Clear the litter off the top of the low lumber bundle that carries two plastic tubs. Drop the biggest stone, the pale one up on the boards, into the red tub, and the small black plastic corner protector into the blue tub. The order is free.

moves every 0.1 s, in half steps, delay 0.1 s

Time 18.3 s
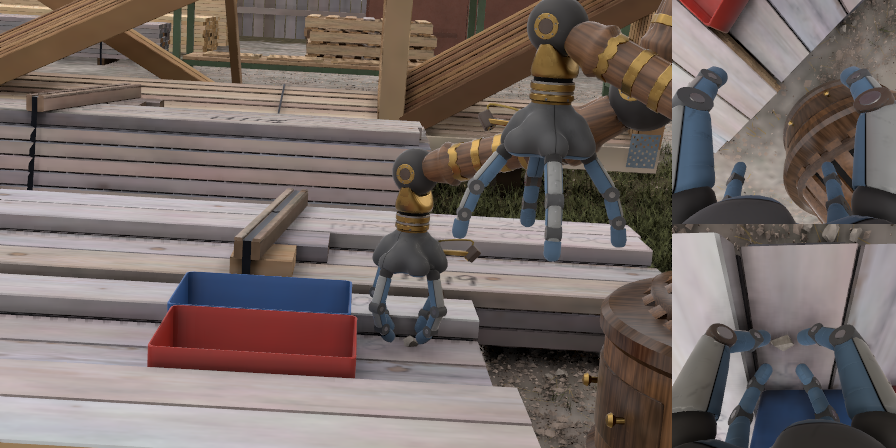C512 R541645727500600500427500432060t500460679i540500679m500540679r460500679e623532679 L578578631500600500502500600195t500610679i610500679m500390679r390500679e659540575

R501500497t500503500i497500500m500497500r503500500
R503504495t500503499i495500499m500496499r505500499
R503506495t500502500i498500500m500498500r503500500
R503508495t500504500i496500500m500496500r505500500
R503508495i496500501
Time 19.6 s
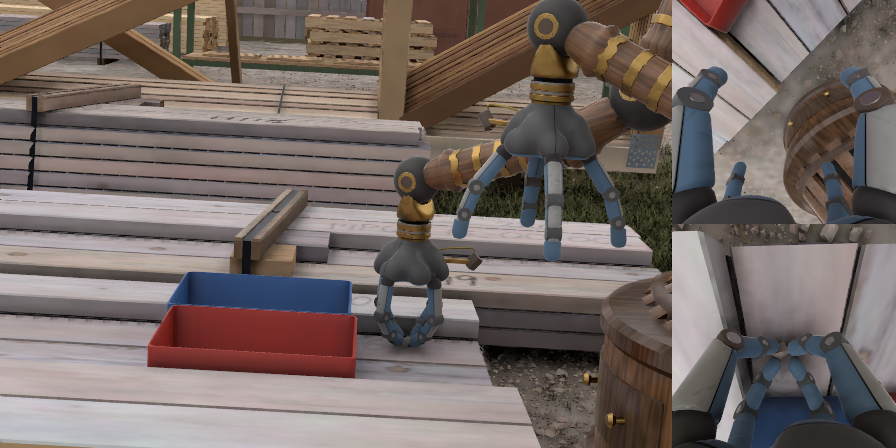C512 R542648725500600500427500432021t500478674i518500673m500518672r482500673e623532679 L578578631500600500502500600195t500610679i610500679m500390679r390500679e659540575

Rt500500501i500500501m500501502r501500501
Rt500491505i512499506m500513507r489500506
R504496494t500494503i507499504m500509505r493500504
R507494489t500499501i501500501m500502501r498500501
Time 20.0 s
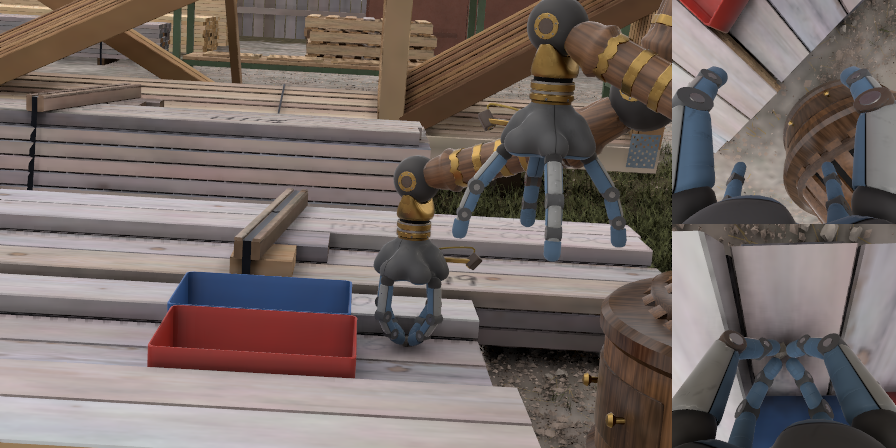C512 R542648725500600500427500432023t500477676i519500674m500519674r481500674e624532679 L578578631500600500502500600195t500610679i610500679m500390679r390500679e659540575

R512494479t500504498i495500498m500495498r505500498
R518496471t500499501i503500502m500503502r498500502
R522498463i504500502r496500502
R522500459t500501500i499500500m500499500r501500500
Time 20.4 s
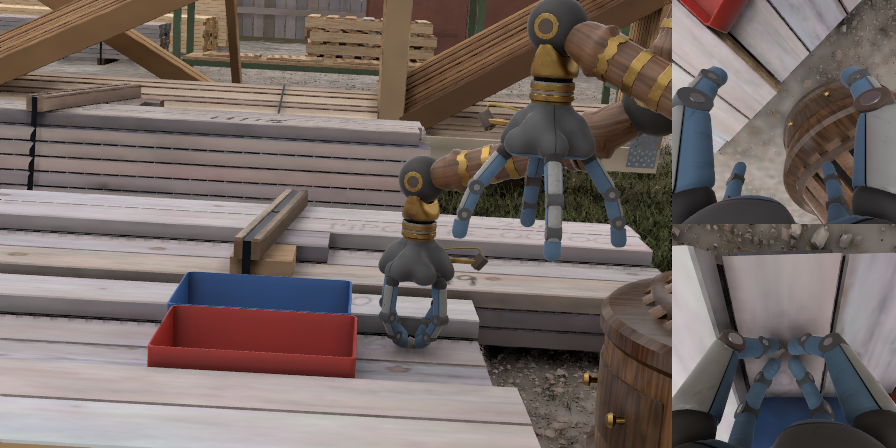C512 R544647721500600501427500432027t500476677i522500676m500522676r479500676e630534678 L578578631500600500502500600195t500610679i610500679m500390679r390500679e659540575

R522500459i495500498r504500498
R523500461r505500498
R520500466m500497499e537508515
R516498472e528506514
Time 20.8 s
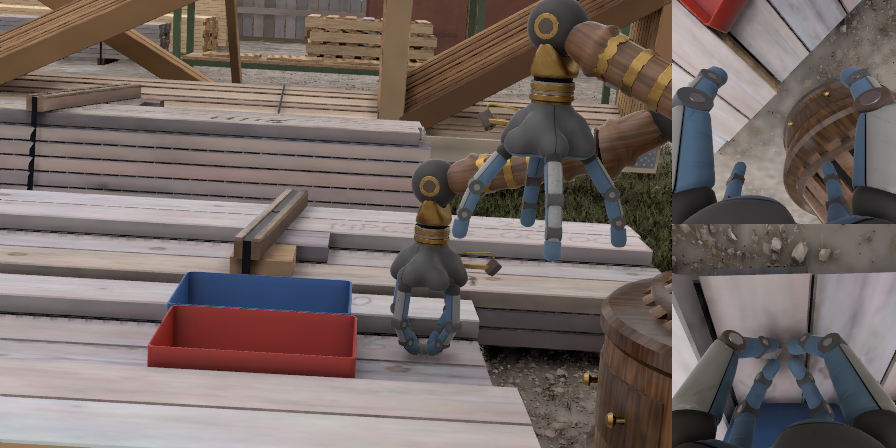C512 R549647712500600501427501432028t500475677i521500676m500522676r478501677e641537682 L578578631500600500502500600195t500610679i610500679m500390679r390500679e659540575

R511494482t500501500i501500500m500501500r500499500e519504513
R506488492t500499500r499500500
R503478497498492501500t500498500i502500500m500503500r498500500
R502468499498484501500t500497501i504500501m500504501r496500501
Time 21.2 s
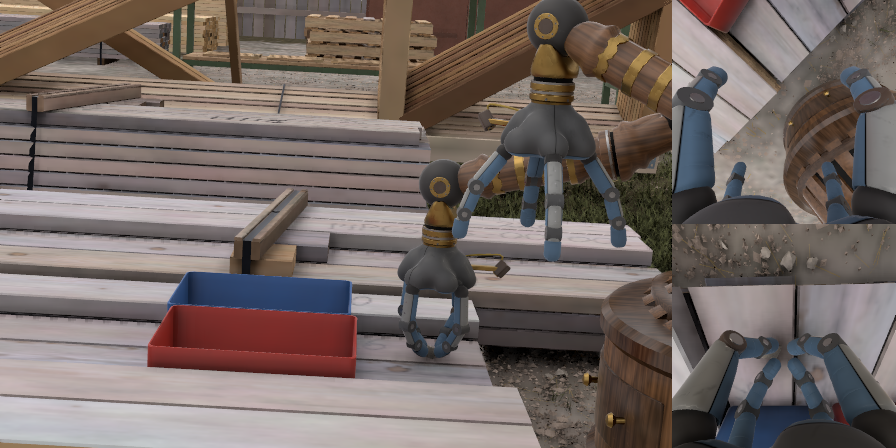C512 R551645708500600501427500431027t500475677i521500676m500522676r478501676e647539687 L578578631500600500502500600195t500610679i610500679m500390679r390500679e659540575

R503466501500480500500t500495501i508500502m500507502r492499502
R503470501500480500500t500495501i508500502m500507502r492499502
R500480500498486501500t500496501i507500502m500506502
hold
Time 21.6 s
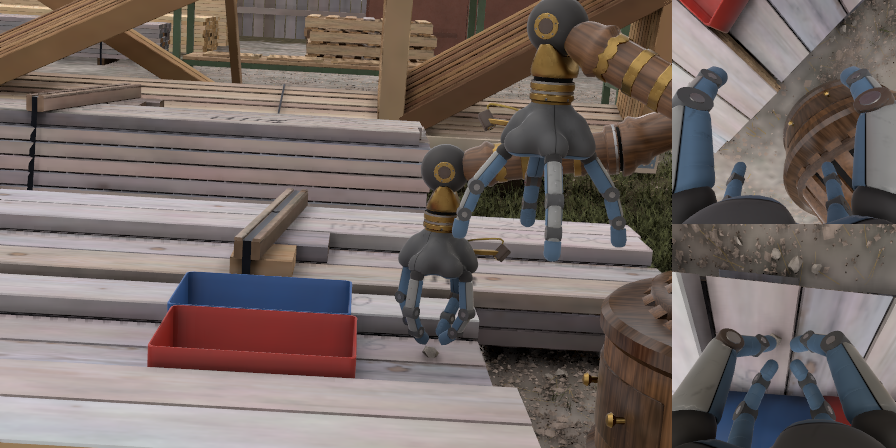C512 R551639708499600501437500422038t500470678i527500677m500528677r472500678e651539694 L578578631500600500502500600195t500610679i610500679m500390679r390500679e659540575

hold
Rr499500500
Rt500499500i502500501m500501500r499500500
Rt500490503i515500505m500510503r485500505
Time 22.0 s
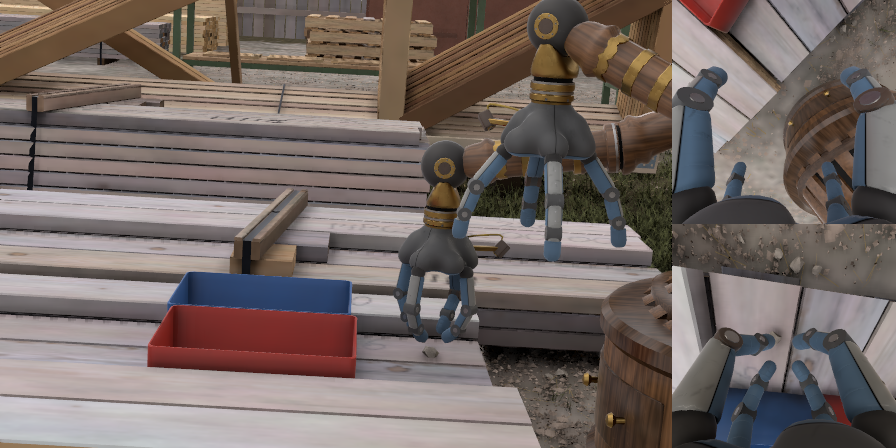C512 R551638708499600500439500421043t500469679i531500678m500531679r469500679e651539695 L578578631500600500502500600195t500610679i610500679m500390679r390500679e659540575

Rt500466507i552500507m500534507r449500507
R502498499t500446506i581500497m500559505r421500499
Rt500441499i588500482m500566497r406500477
Rt500455493m500549493r439500478
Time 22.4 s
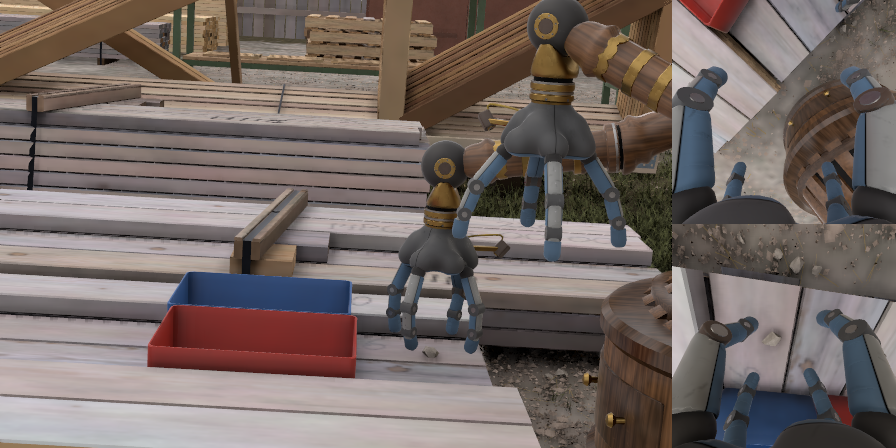C512 R551638708499600500439500421128t500426686i591500685m500573686r410500685e651539695 L578578631500600500502500600195t500610679i610500679m500390679r390500679e659540575

Ri533500483r469500484
Rt500488496i520500485r485500489
Rr489500492
Ri506500495r492500493
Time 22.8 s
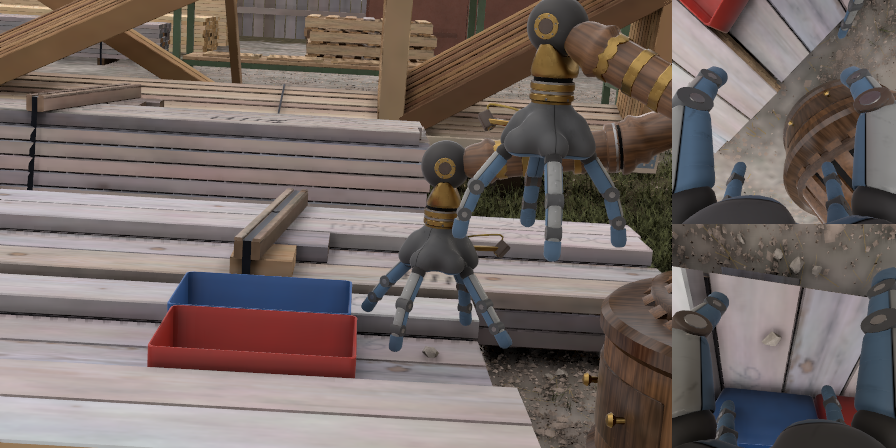C512 R551638708499600500439500421196t500390679i642500661m500609679r358500661e651539695 L578578631500600500502500600195t500610679i610500679m500390679r390500679e659540575

Rt500514500i504500496m500495500
R500498500i504500496m500490500r499500499
R501498502t500512500m500488500
R501500502t500506500m500489500
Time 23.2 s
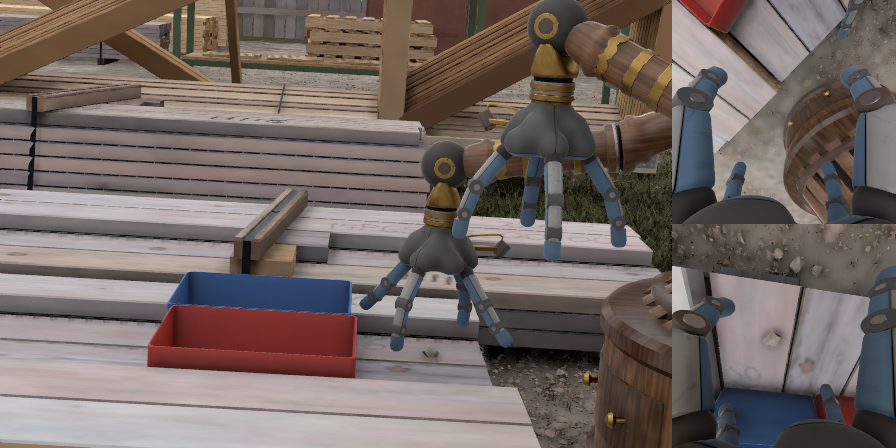C512 R551638708499600500439500421180t500403679i642500661m500602679r358500661e651539695 L578578631500600500502500600195t500610679i610500679m500390679r390500679e659540575

R501500504t500505500m500489500r497500497
Rt500504500m500489500
R501500504t500505500m500489500
R501500504t500506500m500489500
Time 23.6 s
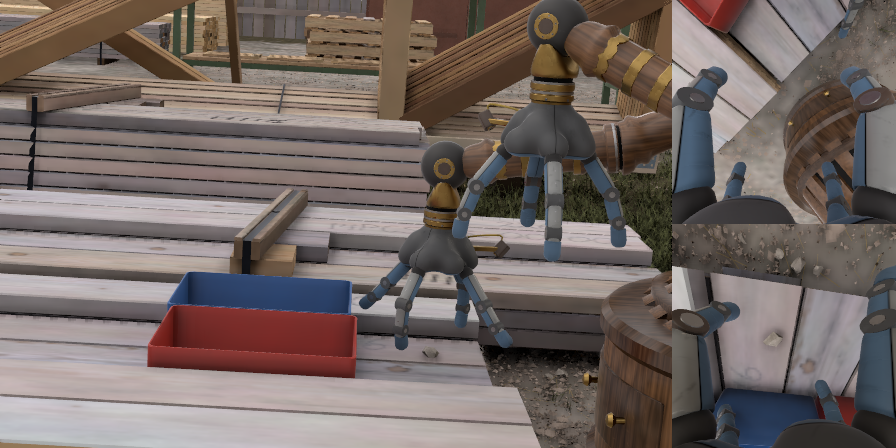C512 R551639709499600500439500421158t500409679i641500662m500587679r357500661e650539694 L578578631500600500502500600195t500610679i610500679m500390679r390500679e659540575

R501500504t500507500m500489500
R500502506t500508500m500489500
R500502506t500508500m500489500
R501502504t500508500m500488500
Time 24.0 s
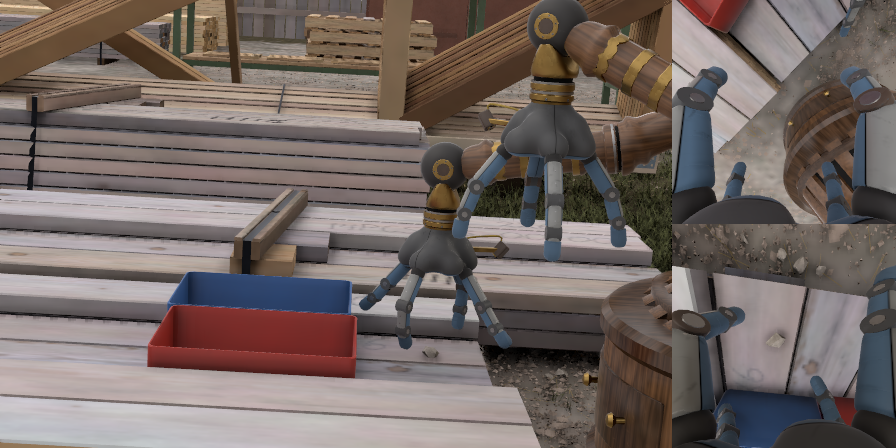C512 R551639710499600500439499421135t500419679i641500662m500574679r358500661e650539692 L578578631500600500502500600195t500610679i610500679m500390679r390500679e659540575

R503502508t500508500m500488500
R501502508t500508500m500488500
R501502508t500508500m500488500
R502502506t500510500m500488500
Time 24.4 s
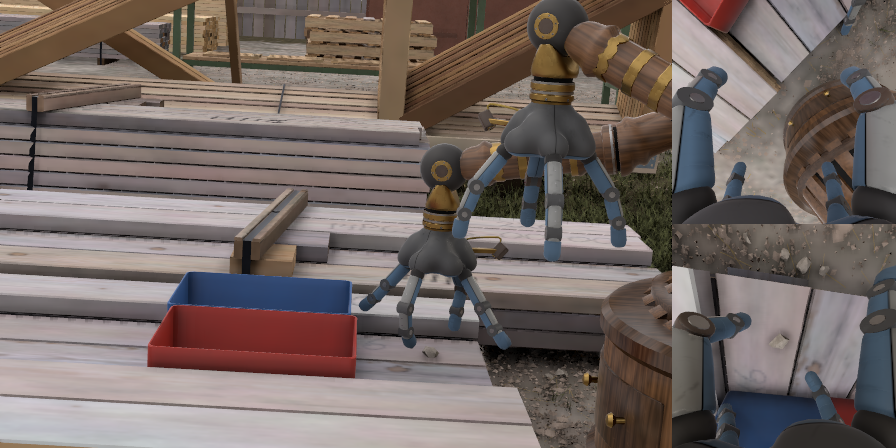C512 R551640712499600500439499421111t500429679i641500662m500560679r358500661e649539690 L578578631500600500502500600195t500610679i610500679m500390679r390500679e659540575

R502502506502500499500t500512500m500487500
R500502506t500512500m500487496
R499500504t500512500m500487491
R501500504500500500500t500513500m500489488
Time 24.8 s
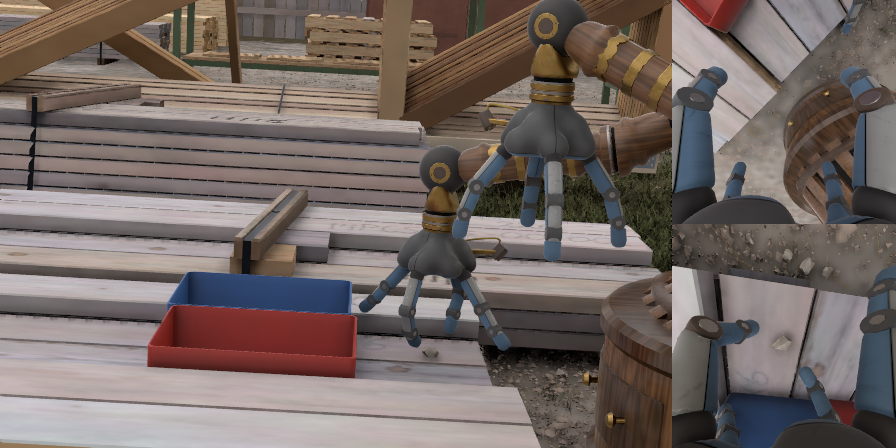C512 R551641713500600500439500421085t500442679i641500662m500546677r358500661e647539688 L578578631500600500502500600195t500610679i610500679m500390679r390500679e659540575

R501500504t500513497m500489487
R501500504t500513492m500496494
R501500502t500512488m500496496
R501500502t500511487
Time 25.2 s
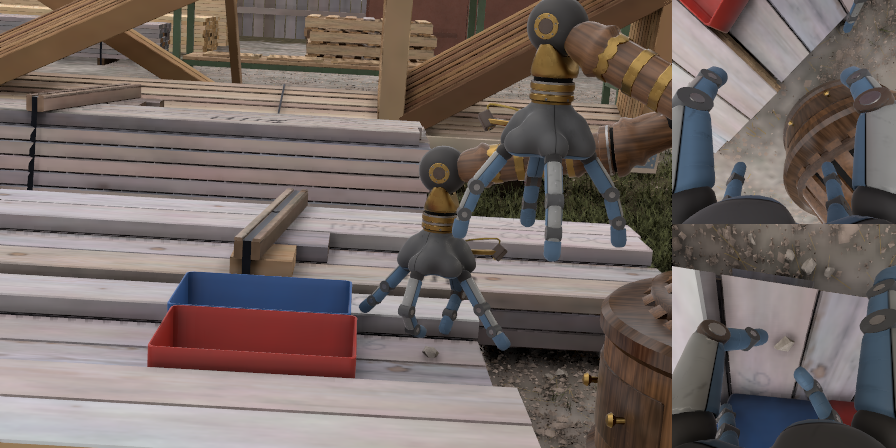C512 R551642714500600500439500421054t500461672i641500662m500534664r358500661e647539687 L578578631500600500502500600195t500610679i610500679m500390679r390500679e659540575

R501500502t500506497i504500496m500496497r497500497
Rt500498502i505500496m500500499r496500497
Rt500499499
R501500502t500502496m500499500
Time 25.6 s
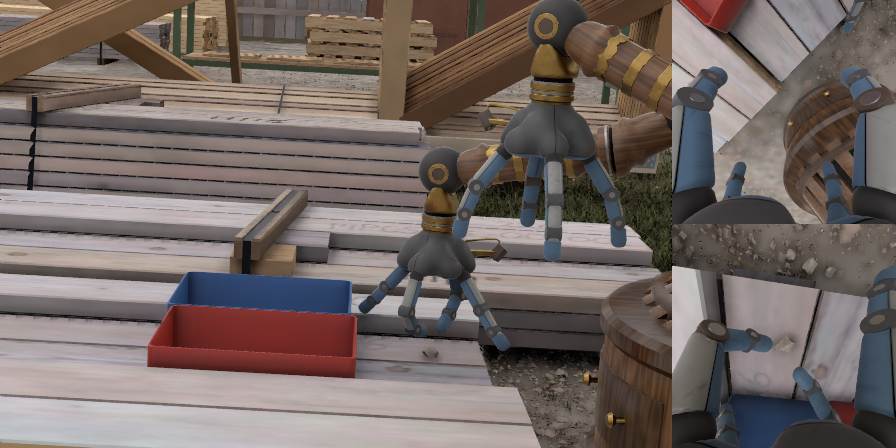C512 R551642714500600500439500421049t500464668i643500661m500532662r356500659e646539687 L578578631500600500502500600195t500610679i610500679m500390679r390500679e659540575

Rt500503498i501500499m500494498r501500500
Rt500501499i502500498m500500501r499500499
Rt500501498i503500497m500502501
hold
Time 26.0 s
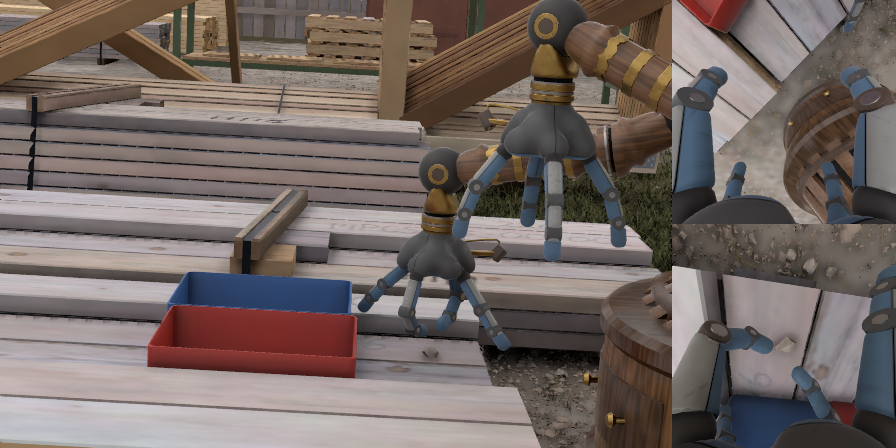C512 R551642714500600500439500421045t500467664i643500661m500531662r354500658e646539687 L578578631500600500502500600195t500610679i610500679m500390679r390500679e659540575

hold
R501506497500496500500i504500496
R503518497500492500500
R505530496500492500500i504500496
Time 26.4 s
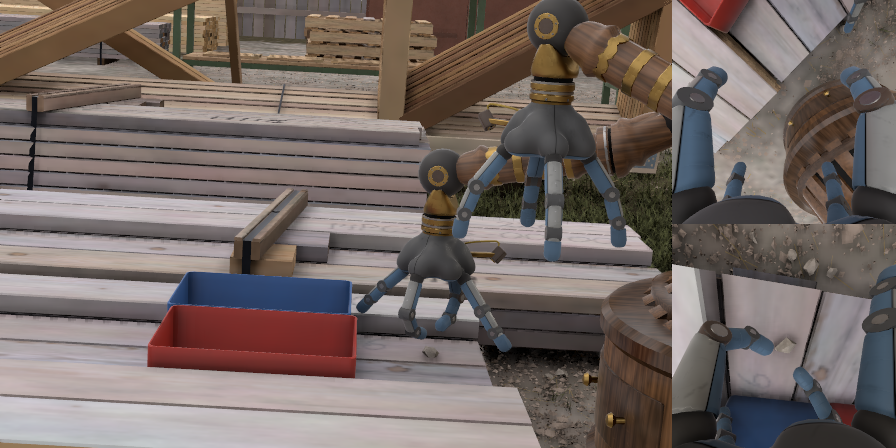C512 R551643714500600500441500420046t500468663i643500660m500533663r354500657e646538686 L578578631500600500502500600195t500610679i610500679m500390679r390500679e659540575

R503536497500492500500i503500497
R501530496
R499520498t500501500m500497500
R500512500t500503500m500495500
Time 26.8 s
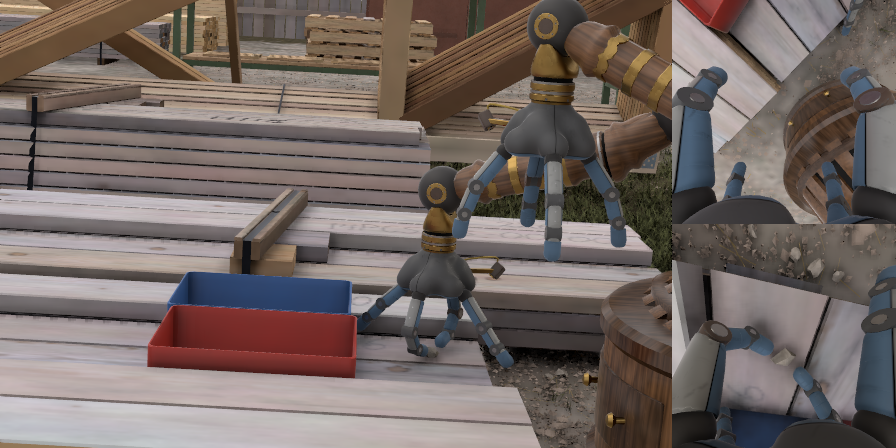C512 R552651714500600500444500417045t500468663i642500661m500532663r354500657e641537683 L578578631500600500502500600195t500610679i610500679m500390679r390500679e659540575

R502508499m500495500
R501504502m500495500
R500500500t500505500m500495500
Rm500495500
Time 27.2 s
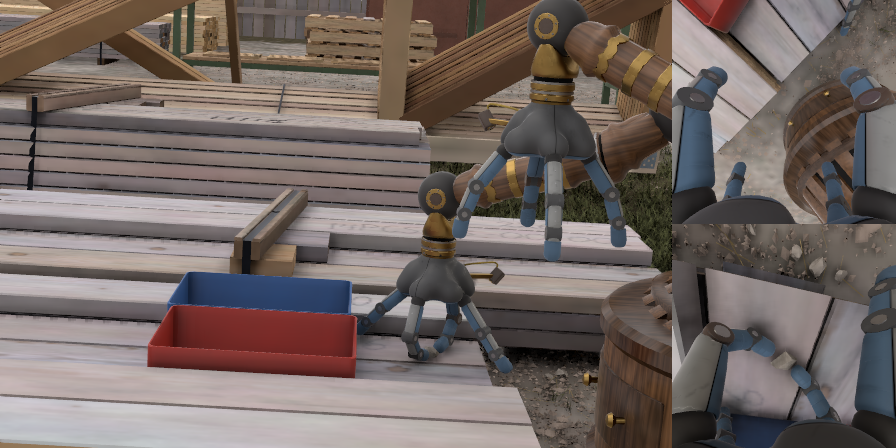C512 R552652714500600500444500417037t500471662i642500661m500527663r354500657e640537682 L578578631500600500502500600195t500610679i610500679m500390679r390500679e659540575

Rt500505500m500495500
Rt500504500m500495500
Rt500504500m500495500
Rt500504500m500495500
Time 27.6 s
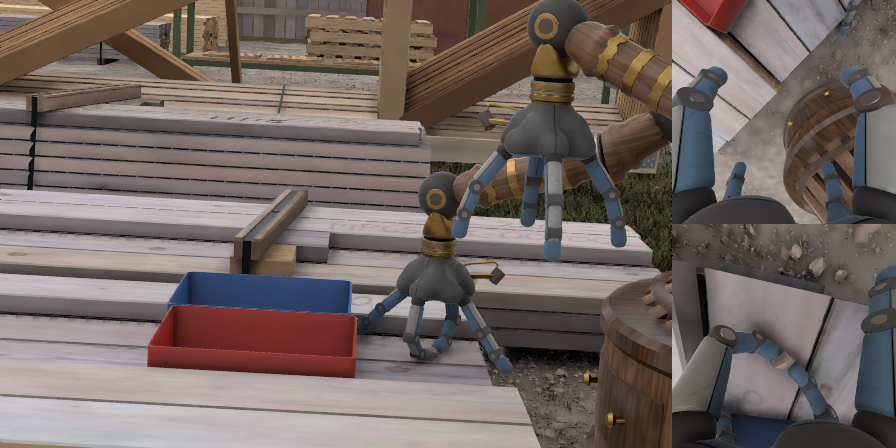C512 R552652714500600500444500417025t500477662i642500661m500521663r354500657e640537682 L578578631500600500502500600195t500610679i610500679m500390679r390500679e659540575

Rt500504500m500495500
Rt500502500m500498500
Rt500501499i503500497m500498498r502500502
Rt500502497i499500501m500495496r507500506
Ri495500504r507500506
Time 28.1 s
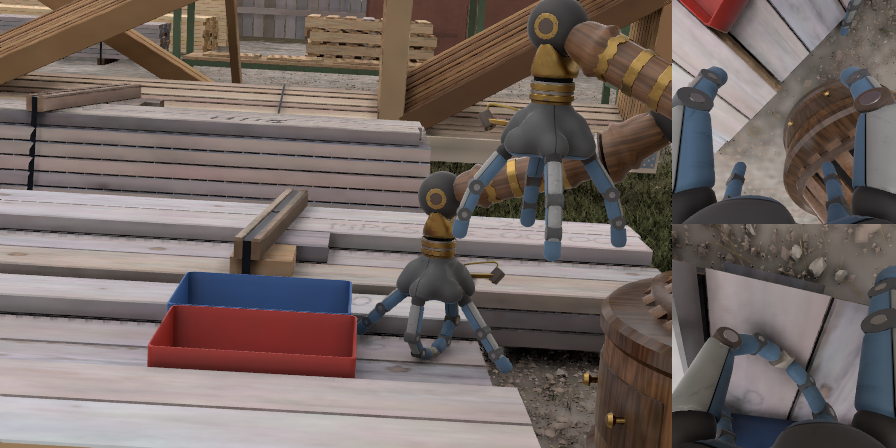C512 R552652714500600500444500417019t500479662i641500662m500518662r356500659e640537682 L578578631500600500502500600195t500610679i610500679m500390679r390500679e659540575

Rt500503498i494500505r508500506
Rt500503499i494500505r508500506
Ri495500504r508500506e501500510
Rr508500506e504502518
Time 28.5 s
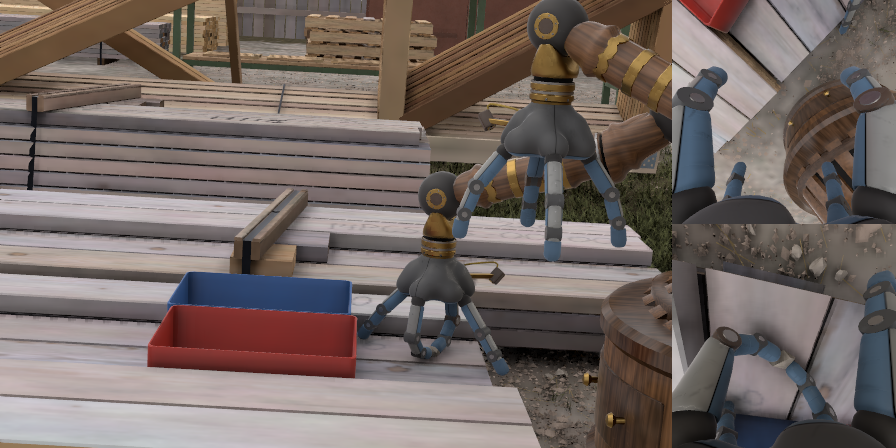C512 R552652714500600500444500417018t500480662i635500667m500517662r363500664e641537682 L578578631500600500502500600195t500610679i610500679m500390679r390500679e659540575

Rr508500505e504502518
Re501502515
Ri499500501r508500505
Rr508500505e496500508
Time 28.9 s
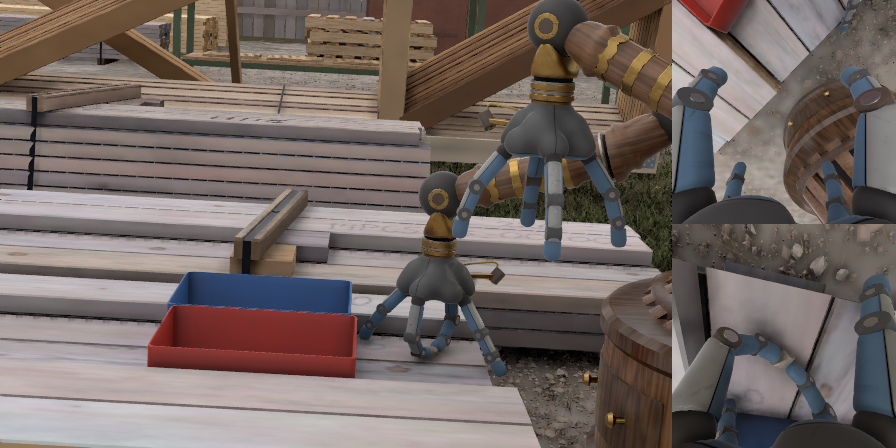C512 R552652714499600501444500417018t500480662i633500669m500517662r366500667e643538687 L578578631500600500502500600195t500610679i610500679m500390679r390500679e659539575

hold
Re494500508
Rr508500505
Re493500504
